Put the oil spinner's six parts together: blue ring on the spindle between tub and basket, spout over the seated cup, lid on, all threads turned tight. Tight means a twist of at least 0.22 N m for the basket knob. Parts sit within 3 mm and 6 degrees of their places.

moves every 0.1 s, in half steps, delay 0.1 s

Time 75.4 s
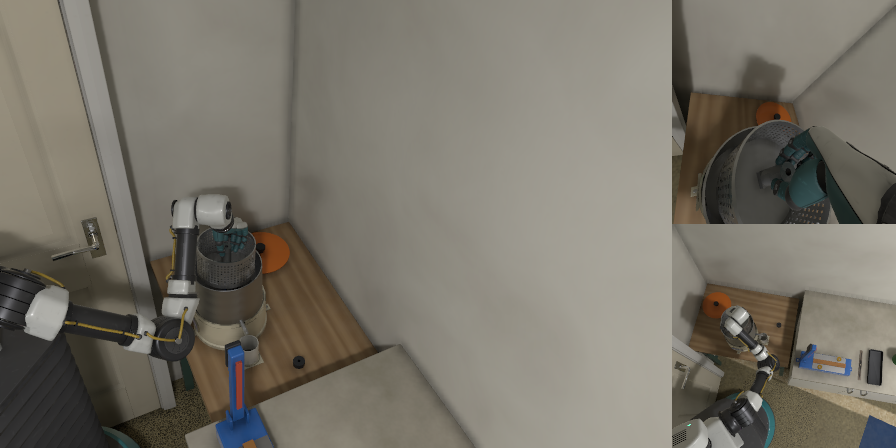C542 R445770519497599486522514597018t515530624i522562626m504564626r488557622l472559610e423766440

hold
R496494499503502497500
R496496499505504497500
R494498498507508495500
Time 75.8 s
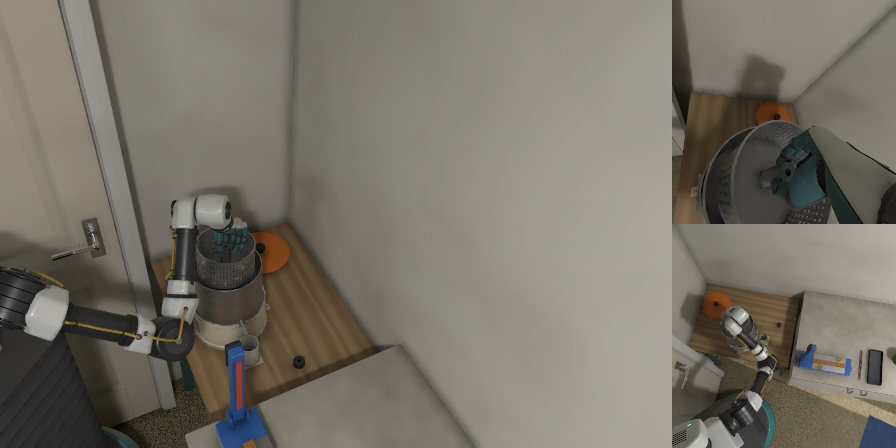C542 R444771519497599487522514597018t516530624i521562626m504564626r488557622l472559610e423766440

R494502498507508495500
R494506498507508495500
R494512498507506495500
R494516498t500520493
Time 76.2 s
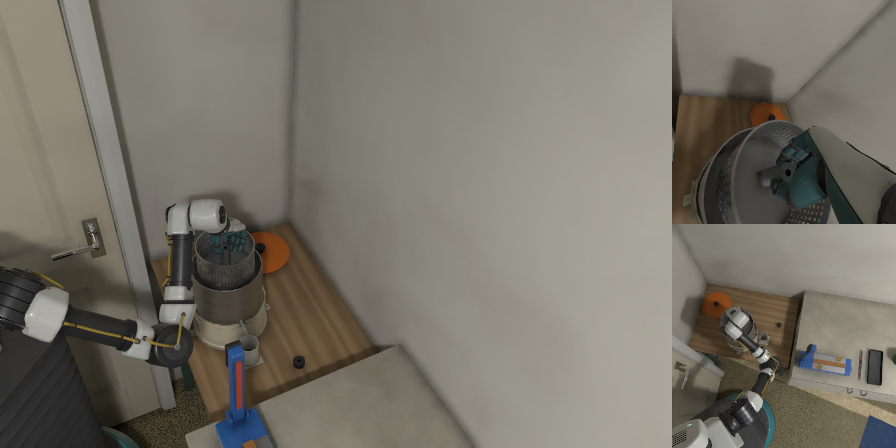C542 R444772519500600491528508596018t517530624i521562626m504564626r488557622l472559610e423768436

R497520497501502498500
R498526499500502500500
R497532500
R497540500
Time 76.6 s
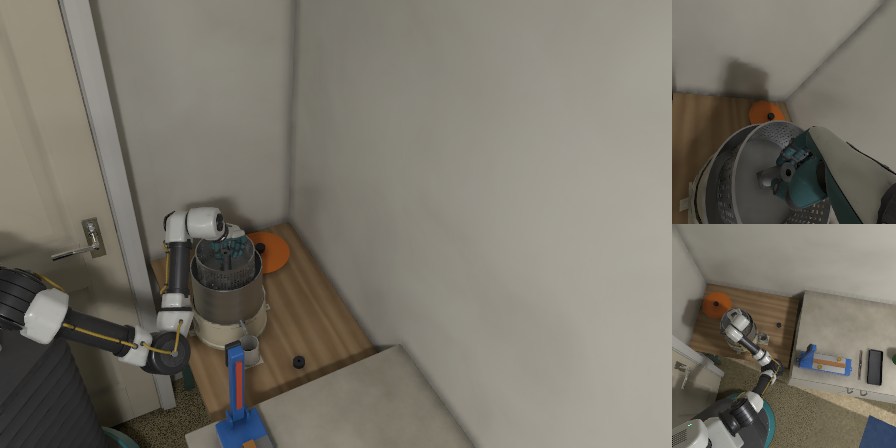C542 R444777519501600493530506595018t516530624i521562626m504564626r488557622l472559610e421770433

R496544499
R496542499
R496538499
R497526500
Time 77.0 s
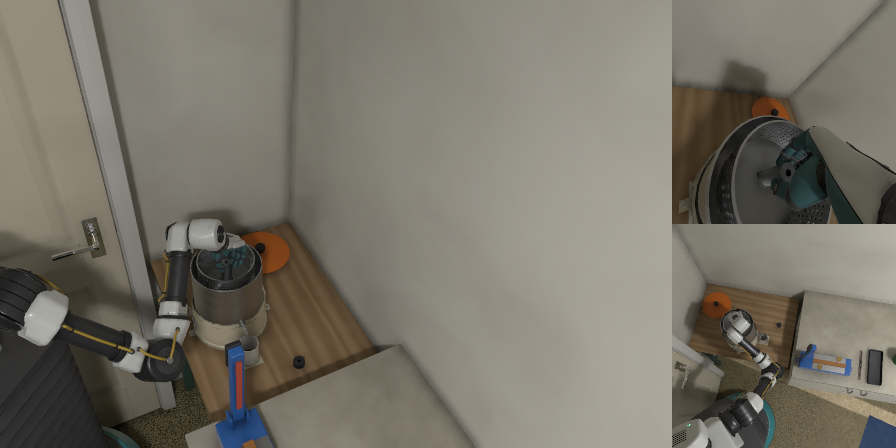C542 R444787519501600493530506595018t516530624i521562626m504564626r488557622l472559610e418774430

R498514499
R498504499
hold
hold
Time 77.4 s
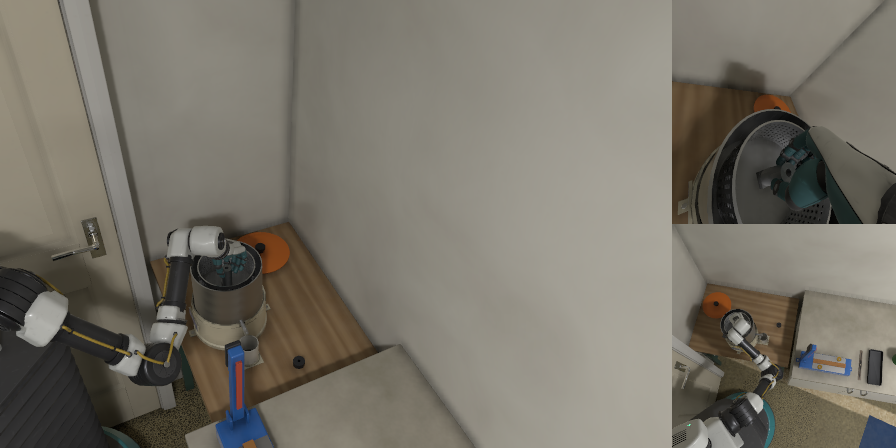C542 R444792519501600493530506595018t516530624i521562626m504564626r488557622l472559610e416776429

hold
R497496500
R497498500
R497500500
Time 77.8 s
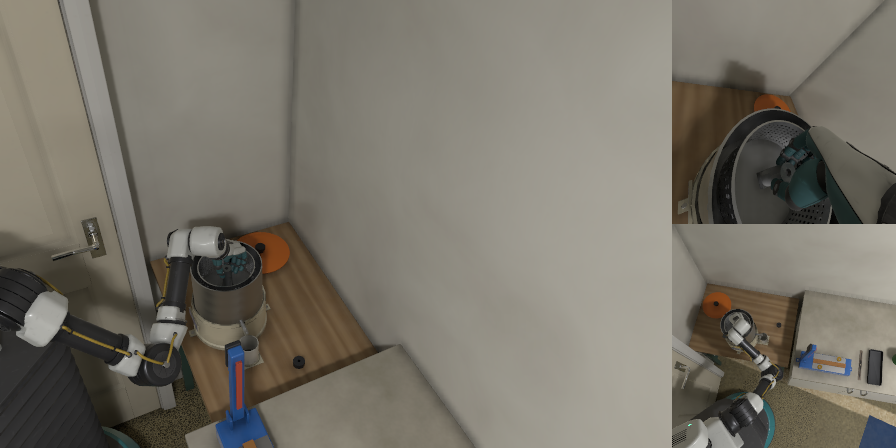C542 R444792519501600493530506595018t516530624i521562626m504564626r488557622l472559610e416776429

R496502499
R496506499
R497506500
R497506500
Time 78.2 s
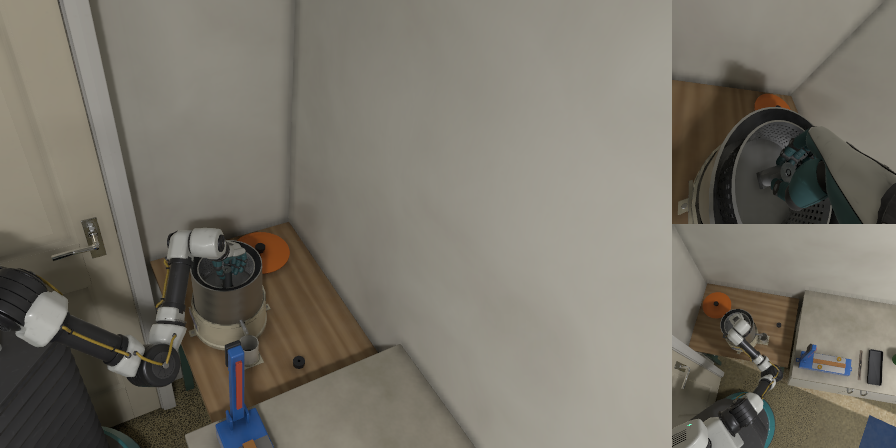C542 R444794519501600493530506595018t516530624i521562626m504564626r488557622l472559610e416777429

R498504499
R497506497
R498506499
R497504500
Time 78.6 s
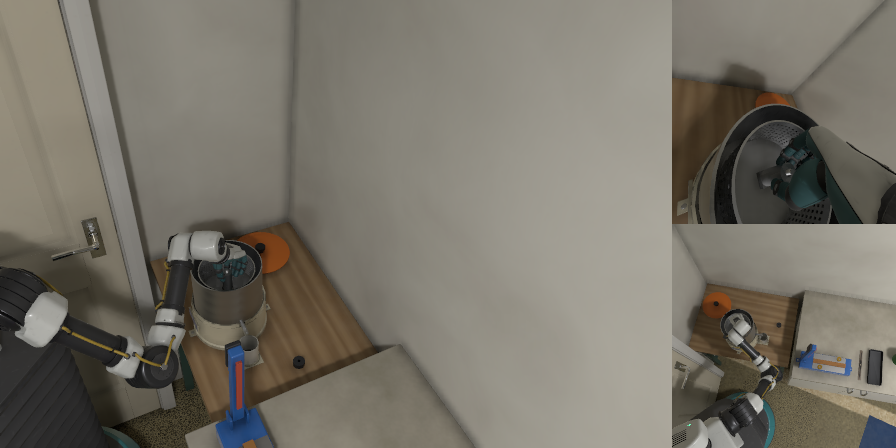C542 R444796519501600493530506595018t516530624i521562626m504564626r488557622l472559610e415777428

R497502500
hold
hold
R497500497t500510497i500493498m500495498
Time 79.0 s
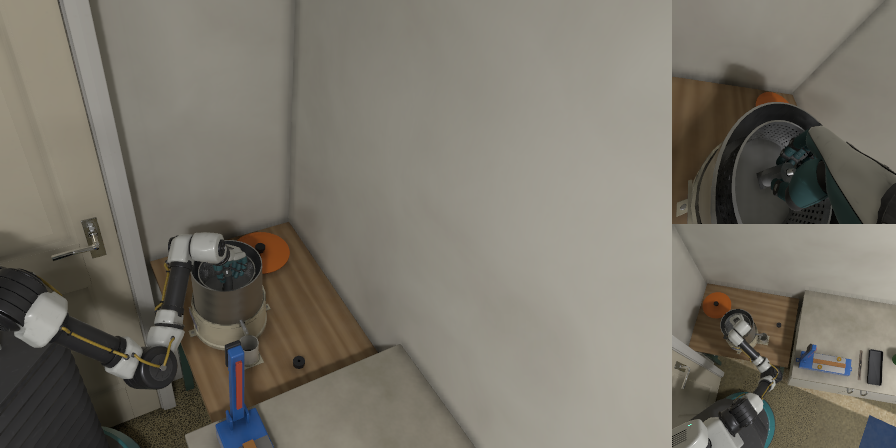C542 R444797519501600493530506595018t516530624i521562625m504564626r488557622l472559610e414778428

Rt501500500i500499500m500499500
R497498500t500498500i500502500m500502500r500502500l500502500
R497496500t500496500i500504500m500504500r500505500l500505500
Rt499490500i500512500m500510500r500517500l499514500
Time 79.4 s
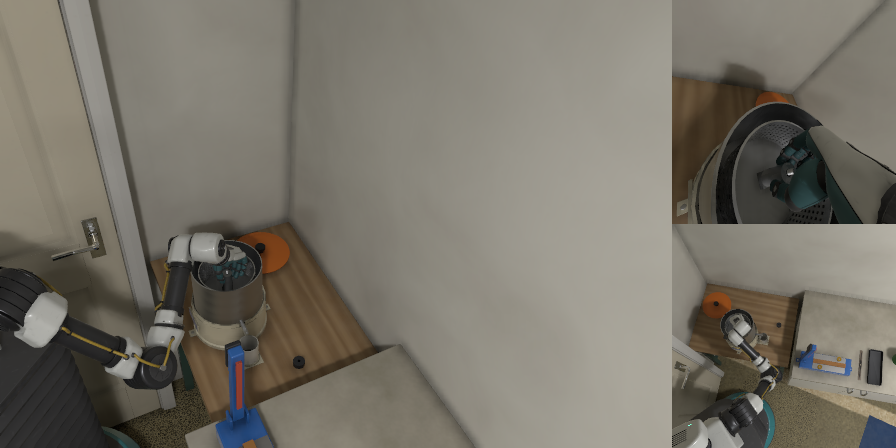C542 R444797519501600493530506595021t516528624i521563626m504565626r488557622l472559610e414778428

R498492499t499486500i500515500m500513500l499519500
R498488499t500490500i500511500r500511500l500513500
R497478500t500496500m500504499r500508500l501508499
R497458500
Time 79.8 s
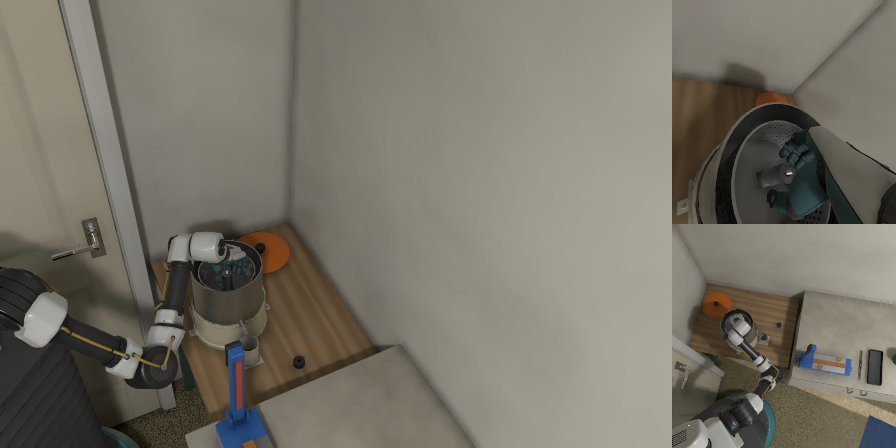C542 R444796518501600493530506595048t515515624i521578626m504578626r488574622l471578610e415778428

R500438500
R511424496501502498500
R526422491501504496500
R547428485500508494500
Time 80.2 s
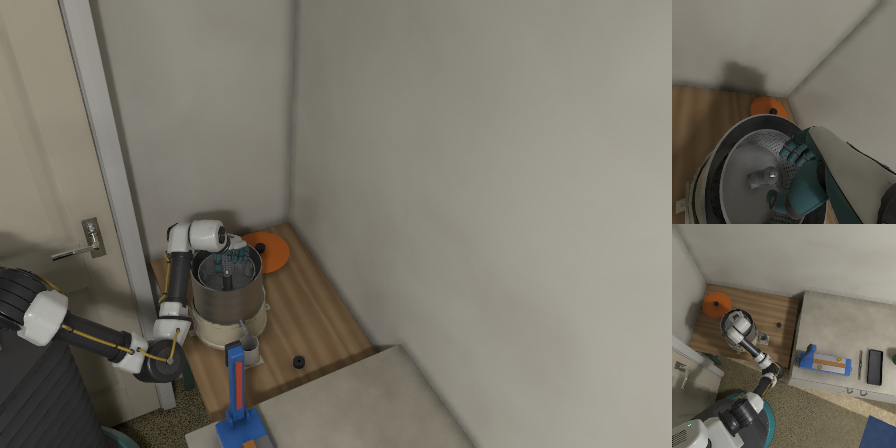C542 R446784518502600494531505595048t515515624i521579626m504578625r488579622l472581609e419773430

R566438480501510493500
R584456475499514492500
R594474470498516493500
R594500467498516496500
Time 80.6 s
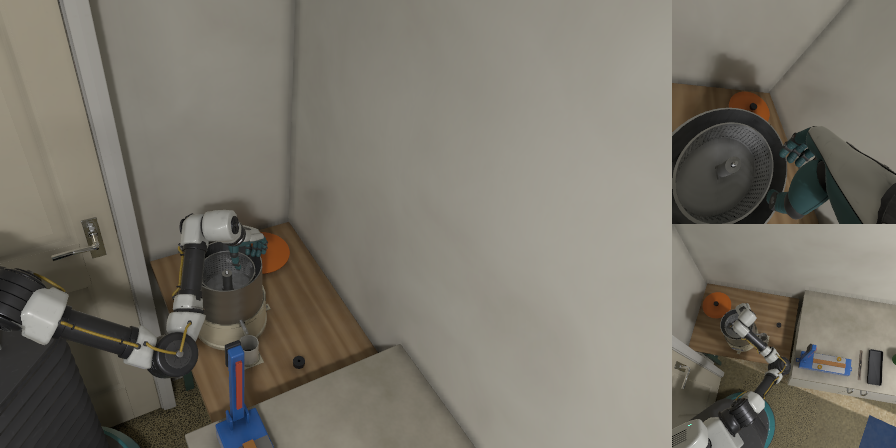C542 R458774514506600493537504593048t515515624i521579626m504578625r488579622l472581609e429761426

R588522464498516499500
R578548464499514502500
R568564463499514504500
R556580461500514506500
